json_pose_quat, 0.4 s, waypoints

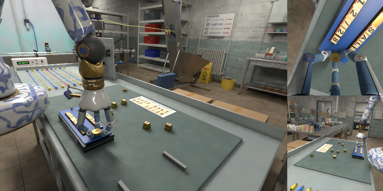R 318 -290 58, 0 0 -100, 100 9 0, 23, tips 0 -19 146, 16 11 146, -17 10 146. Base. Camera 153 -697 346, 61 71 -35, 76 -64 4
{"arm": {"position": [0.318, -0.290, 0.058], "rotation": [0.000, 0.673, 0.740, -0.002], "gripper": 0.023, "thumb": [0.000, -0.019, 0.146], "index": [0.016, 0.011, 0.146], "middle": [-0.017, 0.010, 0.146]}, "base": [0.000, 0.000, 0.000]}

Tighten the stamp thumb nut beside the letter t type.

{"arm": {"position": [0.318, -0.290, 0.060], "rotation": [0.001, 0.935, 0.354, -0.002], "gripper": 0.008, "thumb": [0.000, -0.009, 0.141], "index": [0.004, 0.003, 0.139], "middle": [-0.004, 0.002, 0.140]}}
